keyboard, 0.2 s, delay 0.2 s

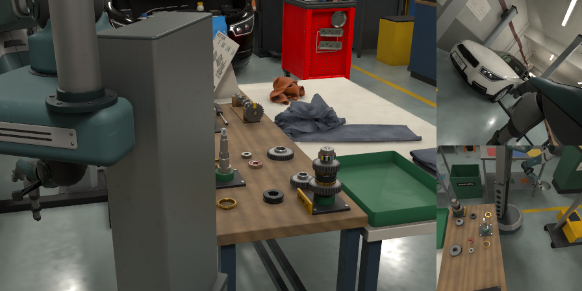R -432 524 1066, -32 88 34, -54 -47 70, 96, tips 15 -12 123, 21 106 124, 4 106 125. Base. Camera 698, -1 36 93, 100 2 0

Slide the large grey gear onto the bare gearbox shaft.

B 36 -1 -4.8
